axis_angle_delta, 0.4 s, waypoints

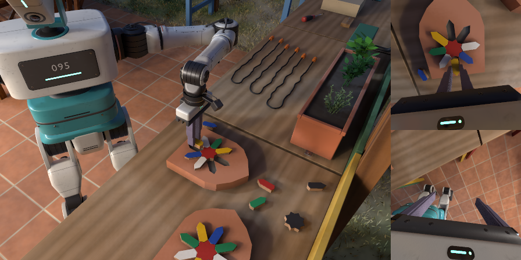R 320 -240 1155, 0 0 -100, 0 -100 0, 128. L 339 337 893, 0 0 -100, 54 -84 0, 21. Base. Camera 984 56 1620, -66 29 -70, 39 92 1

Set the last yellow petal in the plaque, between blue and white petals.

left position: 0.3 0.0 -0.3; gripper: 1.1
base: 0.0 0.0 0.0
